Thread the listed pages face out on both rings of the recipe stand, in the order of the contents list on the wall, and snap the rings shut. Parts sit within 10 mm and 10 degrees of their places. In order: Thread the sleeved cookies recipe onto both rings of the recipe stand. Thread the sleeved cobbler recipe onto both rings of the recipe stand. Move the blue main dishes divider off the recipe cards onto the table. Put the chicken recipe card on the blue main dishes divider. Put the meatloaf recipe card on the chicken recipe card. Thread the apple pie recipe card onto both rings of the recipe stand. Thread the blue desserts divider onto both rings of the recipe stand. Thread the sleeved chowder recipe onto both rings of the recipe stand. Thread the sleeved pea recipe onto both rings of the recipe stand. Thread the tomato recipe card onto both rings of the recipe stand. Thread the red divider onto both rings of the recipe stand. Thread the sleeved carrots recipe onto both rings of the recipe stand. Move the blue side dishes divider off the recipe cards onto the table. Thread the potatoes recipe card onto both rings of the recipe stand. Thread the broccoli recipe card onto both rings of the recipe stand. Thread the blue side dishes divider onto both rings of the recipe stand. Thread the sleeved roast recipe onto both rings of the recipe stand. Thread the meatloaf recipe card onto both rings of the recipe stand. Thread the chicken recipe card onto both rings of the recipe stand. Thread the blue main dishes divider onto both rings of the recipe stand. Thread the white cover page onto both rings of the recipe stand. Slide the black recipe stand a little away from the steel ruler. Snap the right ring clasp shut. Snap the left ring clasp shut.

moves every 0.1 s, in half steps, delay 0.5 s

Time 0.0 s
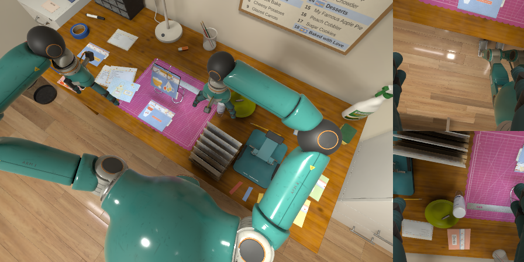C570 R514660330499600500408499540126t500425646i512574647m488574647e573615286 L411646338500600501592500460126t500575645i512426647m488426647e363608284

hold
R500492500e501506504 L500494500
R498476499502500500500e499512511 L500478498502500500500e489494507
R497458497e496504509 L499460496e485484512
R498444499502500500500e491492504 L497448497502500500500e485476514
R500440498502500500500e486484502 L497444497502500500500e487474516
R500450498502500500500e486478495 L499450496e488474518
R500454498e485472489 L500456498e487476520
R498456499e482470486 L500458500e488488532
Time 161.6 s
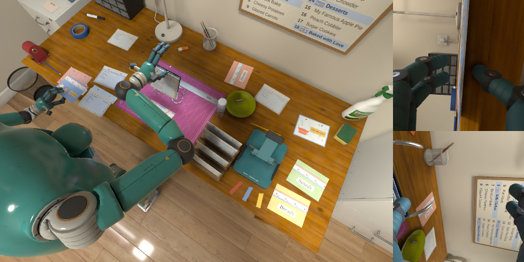C570 R467667391554528579515404524119t500431646i512568647m488568647e484658289 L306737397576500565500600500027t500525646i512480647m488483647e257674319

R463482429502488501500e526502464 Lt500495500i500506500m500506500
R473490410507472504500e554502420 Lt500495500i500506499
R486500406512458507500e571502376 Lt500495500
R499504416518450508500e572496347 Lt500495500
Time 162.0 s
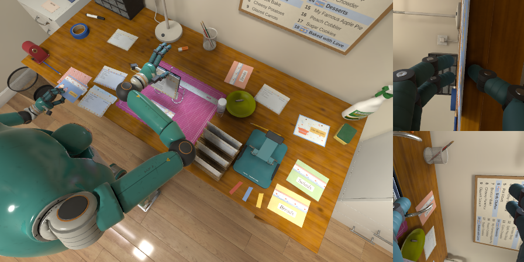C570 R467666389554528579515404524119t500431646i512568647m488568647e485658288 L306737397576500565500600500014t500519646i512487647m488489647e257674319

R504508420523448509500e559486330 Lt500499500m500502499
R504510420523446509500e542476326 Lt500495497i500504498m500507497
R503508415516444506500e525462332 Lt500489495i500509496m500511495
R499512407507444502500e512448344 Lt500485492i500512494m500513493
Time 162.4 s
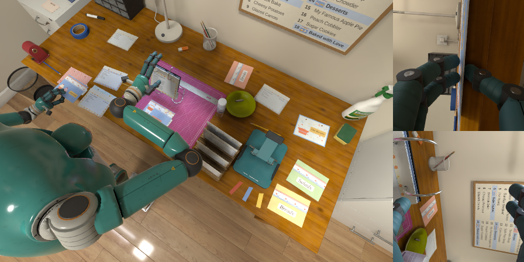C570 R459664373541526587513403523119t500431646i512568647m488568647e491658279 L305737397576500565500600500001t500513646i512494647m488495647e257674319

R497508410500444498500 Li500510495
R497508416495444495500 Lt500485493m500513494
R499512430493452496500
R500508451496466499500
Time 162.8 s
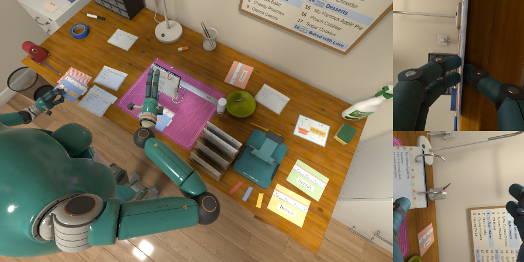C570 R459665356504513599512401512119t500431646i512568647m488568647e503656245 L306737397576500565500600500000t500511645i512496646m488496647e257674319

R501502471498480500500
R499500490500490500500
R500500498
hold
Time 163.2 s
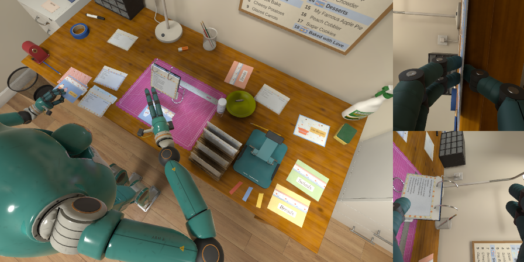C570 R457667337465514593504402517119t500431646i512568647m488568647e503645216 L305737397576500565500600500000t500510645i512497646m488497646e257674319

hold
L497484497
L496466491
L499440488498502500500
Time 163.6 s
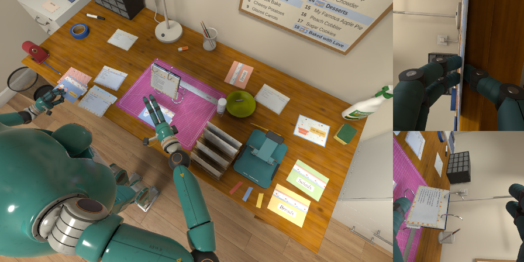C570 R457667332453516587502402519119t500431646i512568647m488568647e500645209 L306737397576500565500600500000t500511645i512497646m488497647e257674319

L514420490497502503500
L552414503494502508500
L591418518488504511500
L608422528487508514500
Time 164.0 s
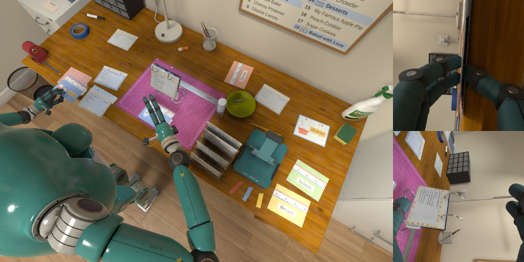C570 R457667332453516587502402519119t500431646i512568647m488568647e500646209 L305735397576500565500600500000t500511645i512497646m488498647e256673318

L611426529489510513500
L610426534489512513500
L609428538488512511500
L608428542488510509500
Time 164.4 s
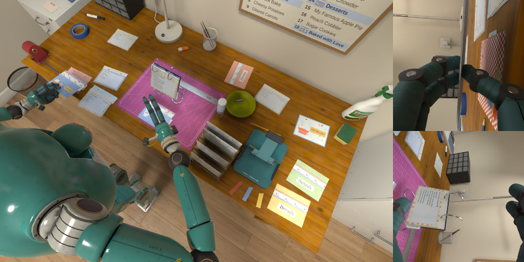C570 R457667332453516587502402519119t500431646i512568647m488568647e500646209 L312718396576506564496600496000t500510645i512497646m488498647e249659316

L605430545487506507500
L607430547487504505500
L607430547484502502500
L606434543482500501500
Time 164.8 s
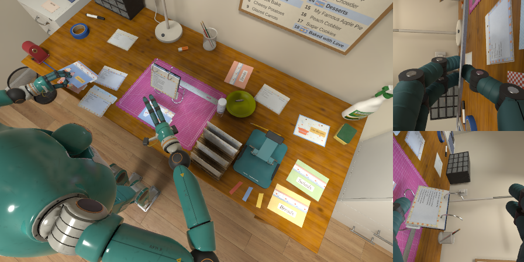C570 R457667332453516587502402519119t500431646i512568647m488568647e500646209 L336703403580519557485598488000t500510645i512497646m488498647e247650322

L607434540482498501500
L612432535480496501500
L614432526478494502500
L617432513477494506500
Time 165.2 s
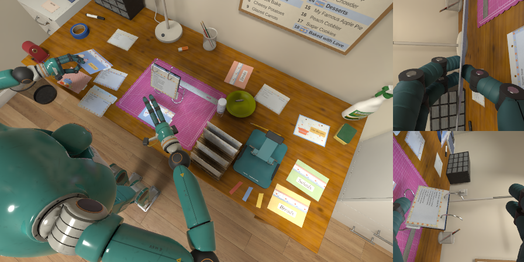C570 R457667332453516587502402519119t500431646i512568647m488568647e500646209 L360688412581528552480596479000t500510645i512497646m488498647e253652336

L618434501476494512500
L620438484474494519500
L622442467473496525500
L619446457473498532500
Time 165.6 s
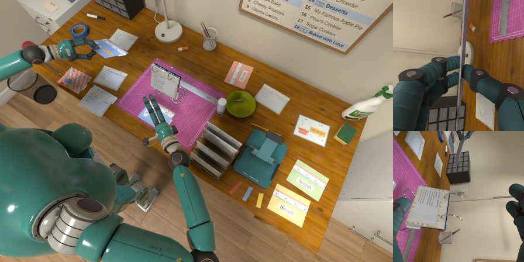C570 R457667332453516587502402519119t500431646i512568647m488568647e500646209 L383673420580536549480592465000t500510645i512497646m488498647e269661354

L618448453474500536500
L620448455474500534500
L620452461475500531500
L612470469477502524500
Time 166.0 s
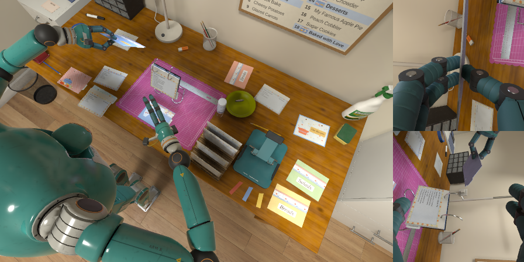C570 R457667332453516587502402519119t500431646i512568647m488568647e500646209 L409661419573553544474581447000t500510645i512497646m488498647e295661374

L597492477480502518500
L576514482483500513500
L558526483486500510500
L538530486491500506500
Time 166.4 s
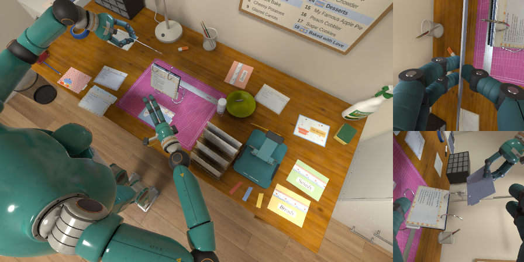C570 R457667332453516587502402519119t500431646i512568647m488568647e500646209 L434651408557576531456560433000t500510645i512497646m488498647e332646386

L526524489495500503500
L513514495496500501500
hold
hold
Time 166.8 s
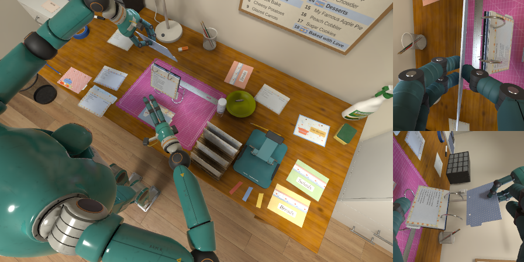C570 R457667332453516587502402519119t500431646i512568647m488568647e500646209 L453651403545587518448543426000t500510645i512497646m488498647e359634381

hold
L499500496
L497500488500498502500
L494500485503498503500
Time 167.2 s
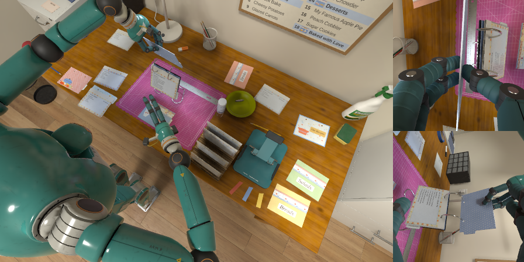C570 R457667332453516587502402519119t500431646i512568647m488568647e500646209 L458655400543589514447538424000t500510645i512497646m488498647e366634378

L494502485503500503500
L496500483499500502500
L497494480496500499500
L494496477
L488502476500500502500
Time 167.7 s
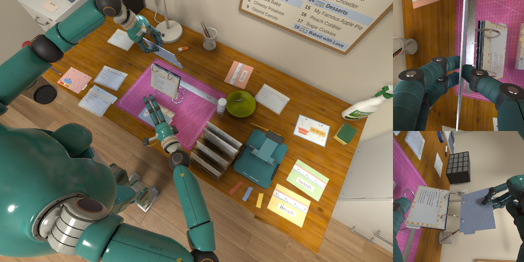C570 R457667332453516587502402519119t500431646i512568647m488568647e500646209 L458655399543589515447538424000t500510645i512497646m488498647e366635378

L490502486502500501500
L497500495
hold
hold
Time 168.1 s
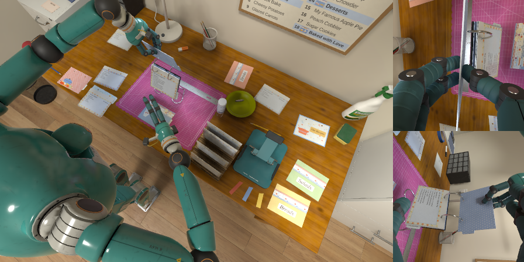C570 R457667332453516587502402519119t500431646i512568647m488568647e500646209 L457655396542590515447537424000t500510645i512497646m488498647e366635378

L491504490504500499500
L480508478509498496500
L474514470514496490500
L472520464519494485500
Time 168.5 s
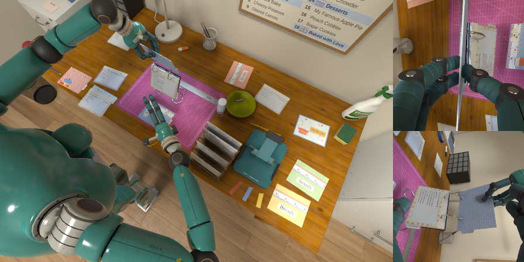C570 R457667332453516587502402519119t500431646i512568647m488568647e500646209 L455655393541590515447538424000t500510645i512497646m488498647e364637379

L474530463524496481500
L477534467524498481500
L486522479516500490500
hold
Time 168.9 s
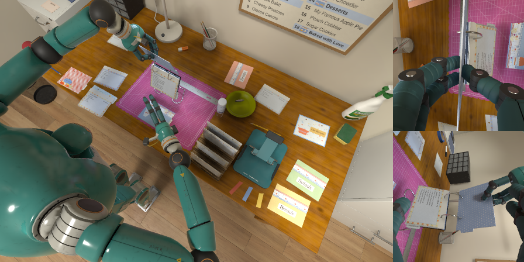C570 R457667332453516587502402519119t500431646i512568647m488568647e500646209 L453656390543589519448541425000t500510645i512497646m488498647e362639380

hold
hold
L494510493507500494500t500489495i500508497m500510495
L488522485517500487500t500496499i500503499m500503499
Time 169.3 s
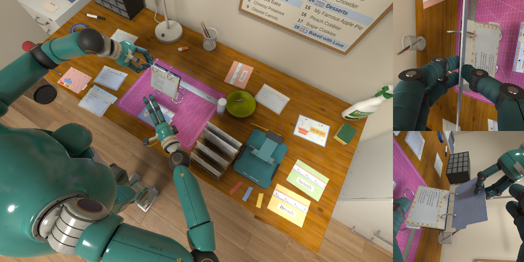C570 R457667332453516587502402519119t500431646i512568647m488568647e500646209 L448661384552578534457559432000t500510645i512497646m488498647e352649381

L484534479525500483500t500501500i500499500m500499500e467534498
L486538477530500482500t500502500i500498500m500498500
L484542477532500479500t500503500i500497500m500497500
L484546479531500477500t500504500i500496500m500496500
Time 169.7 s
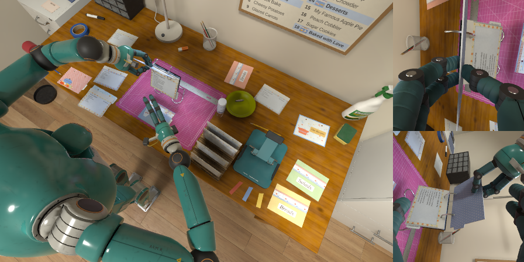C570 R457667332453516587502402519119t500431646i512568647m488568647e500646209 L447662383553577536457561433000t500510645i512497646m488498647e351650381

L487548483533500477500t500512500i500486500m500484500
L491550488534498479500t500513500i500484500m500483500
L494554493533498477500e468554471
L498560500533500477500e467552469
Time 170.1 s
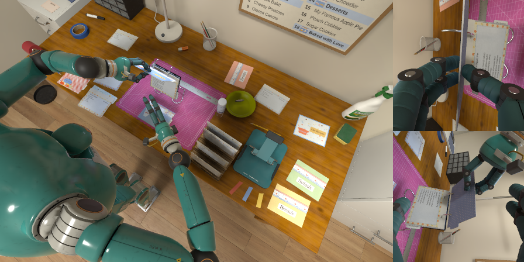C570 R457667332453516587502402519119t500431646i512568647m488568647e500646209 L445668379561563548465576445000t500512645i512495646m488496647e345657381

L502568510532500479500t500502500e473552466
L507574513528500482500e483548465
L510570516523500486500e492538469
L510568516518502491500e499532473
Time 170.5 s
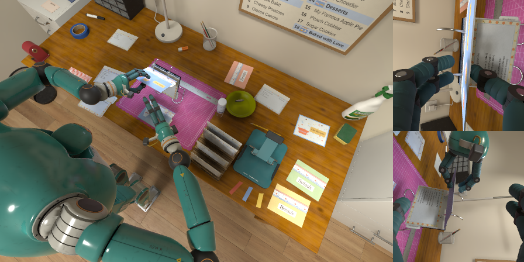C570 R457667332453516587502402519119t500431646i512568647m488568647e500646209 L442678376569539560479591465021t500523645i512484646m488484647e337669376

L510568516515502494500e504528476
L507562513513500495500e509524477
L497552503
R500500500 L481542490
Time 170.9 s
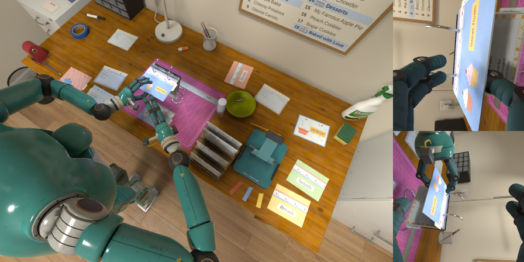C570 R457667332453516587502402519119t500431646i512568647m488568647e500646209 L442692377573514567494599487033t500528645i512478646m488477647e332680369

L460520471500500500500
L446500458e455508493
L451492461t500498500e462504495
L466494472t500496500e472502497
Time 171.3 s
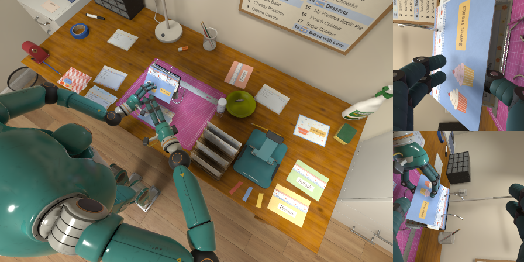C570 R457667332453516587502402519119t500431646i512568647m488568647e500646209 L445706380574501567499600499033t500528645i512477646m488477647e332686364

L483496484
L495498495
hold
hold
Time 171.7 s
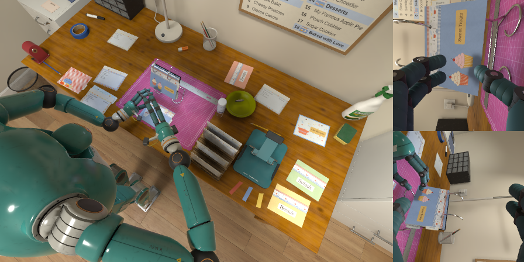C570 R457667332453516587502402519119t500431646i512568647m488568647e500646209 L437711375574500567500600500033t500528645i512477646m488477647e326689361

R498500517500508500500 L489492505495504505500
R495498536502520500500 L474480511489510513500
R492494564507534502500 L457466519475516517500
R491494587510546506500 L445458527463520516500e421406562
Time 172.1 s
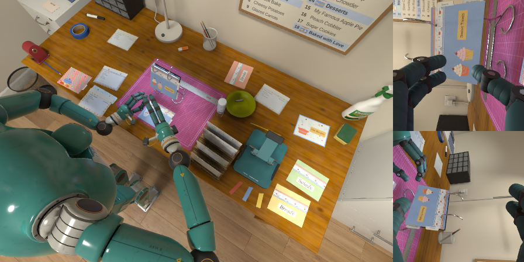C570 R457667332453516587502402519119t500431646i512568647m488568647e500646209 L432710371574500567500600500029t500524645i512477646m488477647e323690360

R489494602508552506500 L443452527456522505500e413388555
R487496611503556503500 L447448528453524495500e406386537
R483494610493556498500 L447442526455528485500e397396510
R481496602482552494500 L443444519461530477500e395416486
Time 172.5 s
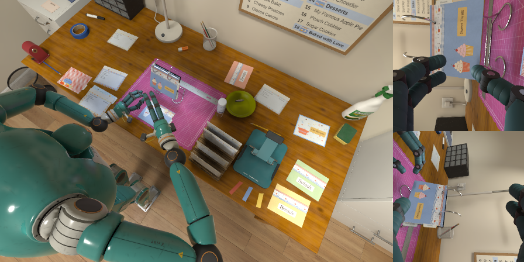C570 R457667337462514591504402517119t500431646i512568647m488568647e502645213 L429707372577509563493600494029t500524645i512477646m488477647e319686363

R482494581480544493500 L446446508478528479500e410446470
R484496560482536494500 L454450499492526484500e425474459
R490498550484530496500 L461454493498526484500e436500450
R494496555486530495500 L461452492505528486500e439520441
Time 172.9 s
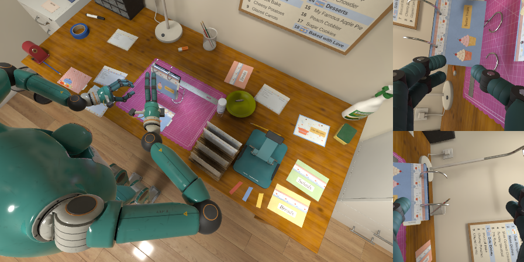C570 R455666360499509600512401509119t500431646i512568647m488568647e504654239 L417697378586528543488593464029t500524645i512477646m488477647e301665374

R493500570486534495500 L453450487513532495500e442530434
R496502580488536495500 L448446484521534501500
R509504576493526496500 L451434478528538503500
R526514568498514499500 L456434472531542509500
